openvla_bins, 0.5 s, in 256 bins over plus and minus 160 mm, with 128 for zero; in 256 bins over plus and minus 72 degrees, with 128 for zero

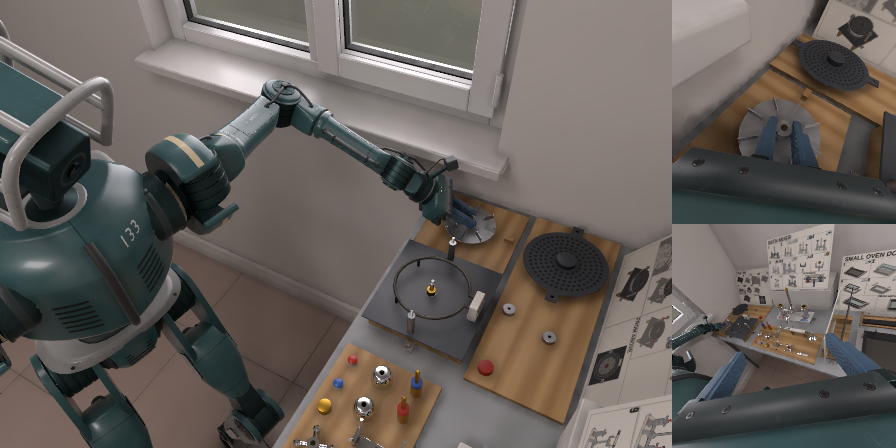R -401 214 564, 91 22 36, 4 80 -60, 110. L 302 -13 1278, 82 46 34, -14 74 -66, 20. Base. Camera 994, -6 -67 -74

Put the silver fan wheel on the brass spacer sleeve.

128 128 128 128 128 128 255 112 103 68 128 129 129 0 128 128 128
